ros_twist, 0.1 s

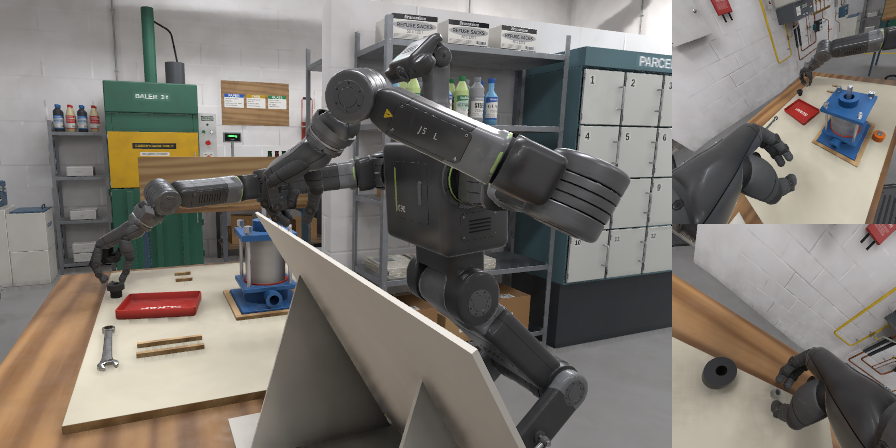R 752 -237 35, 7 -1 -100, 99 -14 7, 24, tips 14 28 124, 24 67 126, 6 66 125, -10 41 66, -21 39 59. L 439 250 233, -17 -29 -94, -86 50 0, 18, tips 15 -31 124, 24 -63 126, 6 -64 126, -10 -40 66, -21 -39 59. Base. Camera 647 971 343, -35 -92 -16, -93 36 1

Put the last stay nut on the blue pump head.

right_twist: {linear: {x: 0.000, y: -0.010, z: -0.026}, angular: {x: 0.00, y: 0.00, z: 0.00}}
right_gripper: {position: 0.024}
right_thumb: {thumb_x: 0.000, thumb_y: 0.000, thumb_z: 0.000}
right_index: {index_x: 0.000, index_y: 0.000, index_z: 0.000}
right_middle: {middle_x: 0.000, middle_y: 0.000, middle_z: 0.000}
right_ring: {ring_x: 0.000, ring_y: 0.000, ring_z: 0.000}
right_little: {little_x: 0.000, little_y: 0.000, little_z: 0.000}
left_twist: {linear: {x: 0.000, y: 0.000, z: 0.000}, angular: {x: 0.00, y: 0.00, z: 0.00}}
left_gripper: {position: 0.018}
left_thumb: {thumb_x: 0.000, thumb_y: 0.000, thumb_z: 0.000}
left_index: {index_x: 0.000, index_y: 0.000, index_z: 0.000}
left_middle: {middle_x: 0.000, middle_y: 0.000, middle_z: 0.000}
left_ring: {ring_x: 0.000, ring_y: 0.000, ring_z: 0.000}
left_little: {little_x: 0.000, little_y: 0.000, little_z: 0.000}
cmd_vel: {linear: {x: 0.000, y: 0.000}, angular: {z: 0.00}}
